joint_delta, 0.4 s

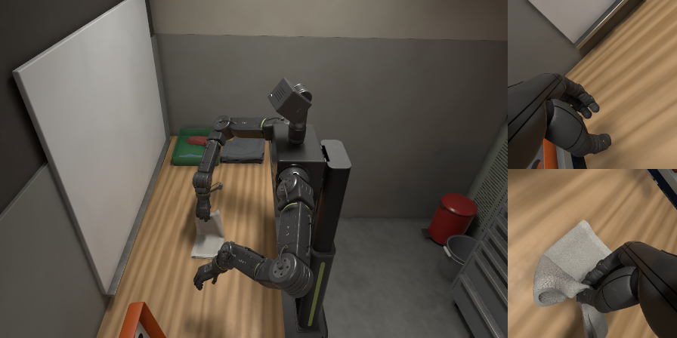R joints 78 31 -110 103 77 -53 -16, 415 -71 131, 0 -38 -92, -1 92 -38, 2, tips 15 31 105, 18 46 106, 7 45 105, -11 39 102, -24 41 91. L joints 46 85 -86 132 17 -48 78, 378 309 163, -1 0 -100, -100 -1 1, 30, tips 13 -18 104, 17 -61 105, 3 -61 105, -11 -61 102, -23 -62 92. Torso joints 860. Base. Camera 240 1085 1254, -2 -81 -59, -100 1 2

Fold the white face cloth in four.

R498383488432485423567498t504540474i498477487m497489494r500500500l500500500 L500500500500500500500501t500501500i500500500m500500500r500500500l500500500
